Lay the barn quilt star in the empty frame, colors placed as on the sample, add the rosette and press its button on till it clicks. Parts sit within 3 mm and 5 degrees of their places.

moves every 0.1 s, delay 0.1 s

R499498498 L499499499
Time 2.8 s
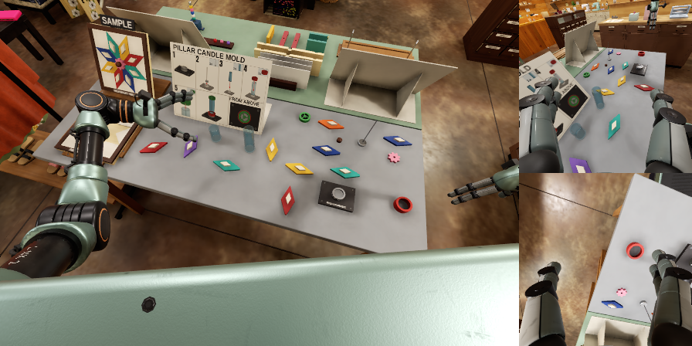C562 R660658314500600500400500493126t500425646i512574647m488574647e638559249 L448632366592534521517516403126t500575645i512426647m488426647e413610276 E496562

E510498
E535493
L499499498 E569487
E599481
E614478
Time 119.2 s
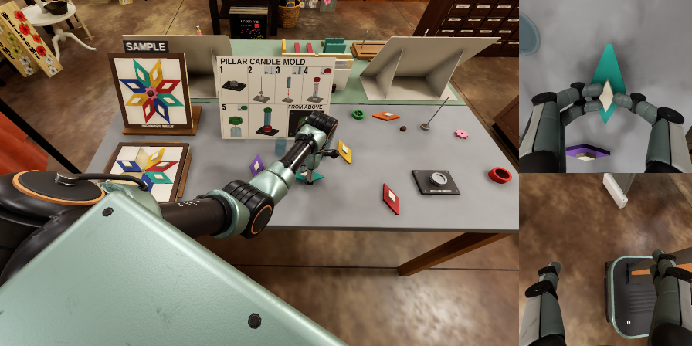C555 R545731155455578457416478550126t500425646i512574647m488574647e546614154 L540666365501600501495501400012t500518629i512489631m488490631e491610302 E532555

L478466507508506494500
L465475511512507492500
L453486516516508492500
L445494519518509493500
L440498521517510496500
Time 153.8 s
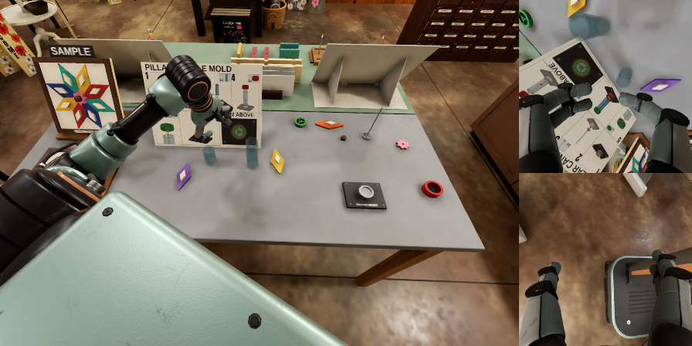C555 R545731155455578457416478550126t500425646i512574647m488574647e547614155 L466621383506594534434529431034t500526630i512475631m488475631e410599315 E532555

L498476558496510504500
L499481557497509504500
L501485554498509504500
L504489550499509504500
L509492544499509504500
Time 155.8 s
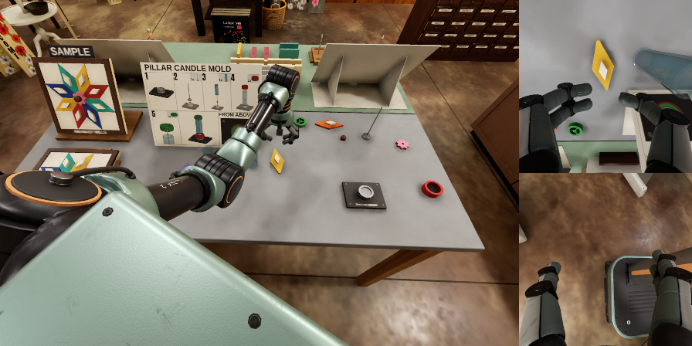C555 R545731155455578457416478550126t500425646i512574647m488574647e546614155 L516655386500600501401500515034t500526630i512475631m488475631e477607317 E532555

L501538496499508500500
L500521499
L500510499
L499502500
hold
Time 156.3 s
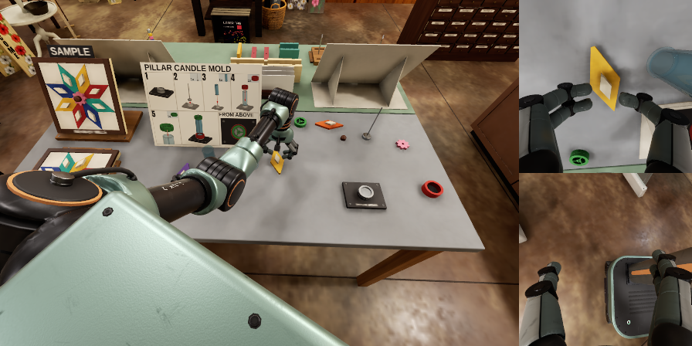C555 R545731155455578457416478550126t500425646i512574647m488574647e546614155 L516667385500600500402500522034t500526630i512475631m488475631e477607316 E532555

hold
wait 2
L500505499
L500511498
L500514498
L499513499
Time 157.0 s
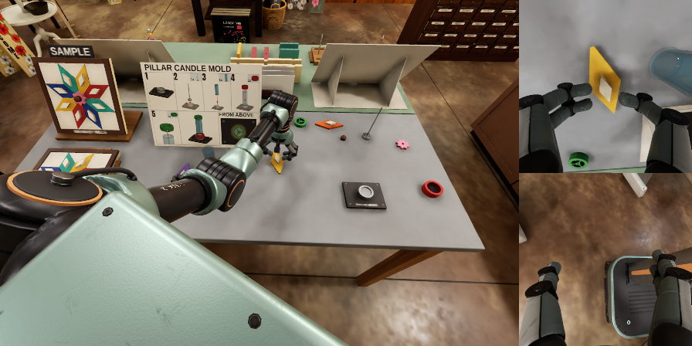C555 R545731155455578457416478550126t500425646i512574647m488574647e546614155 L516670385500600500402500522034t500526630i512475631m488475631e477608316 E532555

L499509499
L499505500
hold
hold
hold
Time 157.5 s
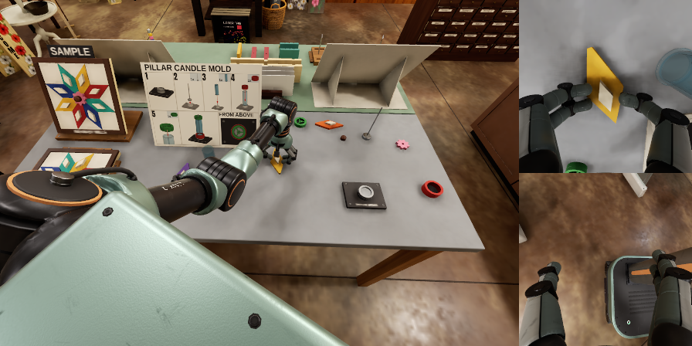C555 R545731155455578457416478550126t500425646i512574647m488574647e546614155 L516674385500600500402500522033t500526630i512475631m488475631e477607316 E532555

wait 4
Lt500495500i500505500m500505500
hold
Li500505500m500505500
Lt500497500i500505500m500505500
Li500505500m500505500
Lt500498500i500505500m500505500
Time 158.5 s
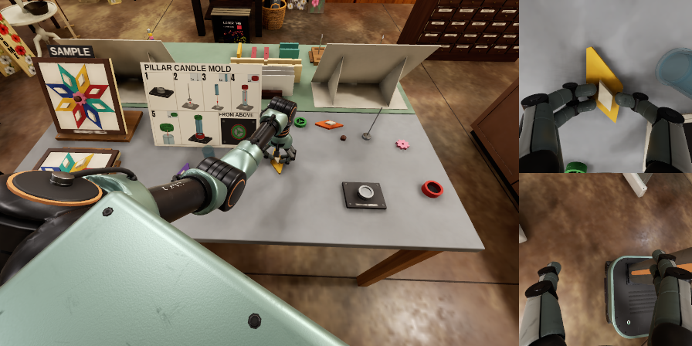C555 R545731155455578457416478550126t500425646i512574647m488574647e546614155 L516674385500600500402500522021t500520630i512482631m488482631e477607316 E532555

Lt500497500i500505500m500505500
Lt500496500i500505500m500505500
Lt500496500i500500499m500505500
Lt500501500i500499500m500505500
Lm500505500
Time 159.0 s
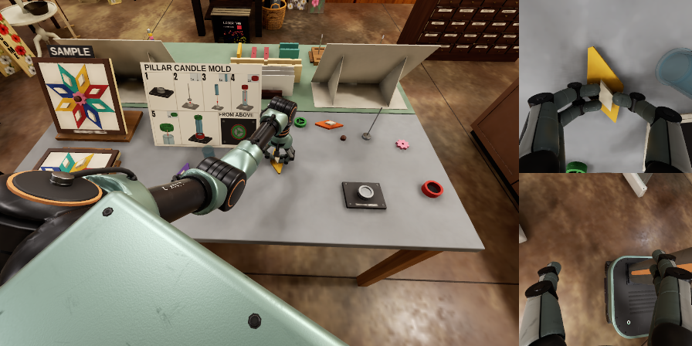C555 R545731155455578457416478550126t500425646i512574647m488574647e546614155 L516673385500600500402500522013t500517630i512485631m488489631e477607316 E532555

Lt500499498i500502499m500501499
Lt500495497i500504498m500501498
Lm500501498
L499500499500505500500t500496499
L499499499500512500500
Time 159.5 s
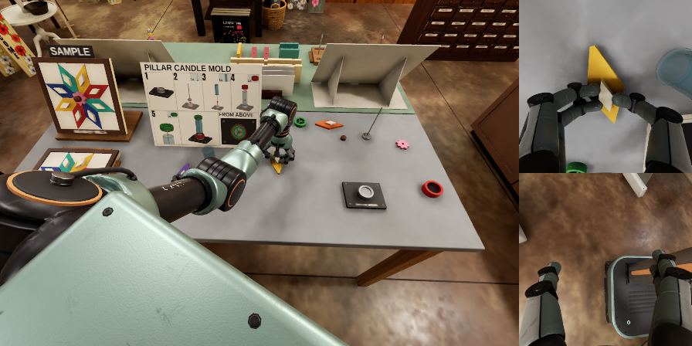C555 R545731155455578457416478550126t500425646i512574647m488574647e546614154 L516674385500600500403500524012t500517629i512486630m488490630e477607316 E532555

L499499499500517500500t500496499i500504499m500503499
L499499500500519500500
L499499500500518500500t500495498m500504498
L499499500500514500500i500504498
L499499499500508500500
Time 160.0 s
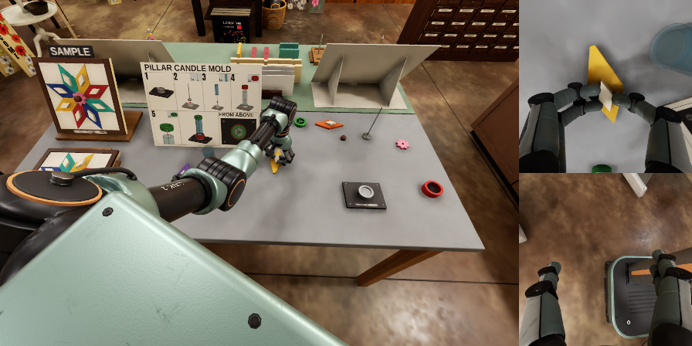C555 R545731155455578457416478550126t500425646i512574647m488574647e546614155 L516674385500600500414500551012t500516629i512486631m488490630e477607317 E532555

L500499499500504500500i500505498
Lt500497499i500502499m500502499
Lt500501500i500500501m500500501
Lt500502500i500498500m500498500
Lt500503500i500497500m500497500
